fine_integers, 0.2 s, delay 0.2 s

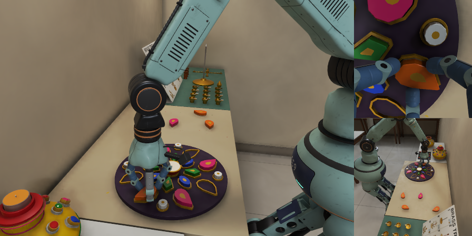R 461 156 793, 0 0 -100, 71 71 0, 35, tips 0 -25 146, 22 13 146, -22 13 147. Base. Camera 350 611 1209, 10 -90 -43, -99 -12 3
46140,15618,79286,-11995,-28971,-30,3488,0,-2499,14614,2213,1287,14595,-2246,1254,14664,0,0,0

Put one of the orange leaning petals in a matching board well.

45935,15063,81055,-11933,-28994,-25,4276,0,-2859,14616,2512,1484,14594,-2615,1501,14669,5,-14,0
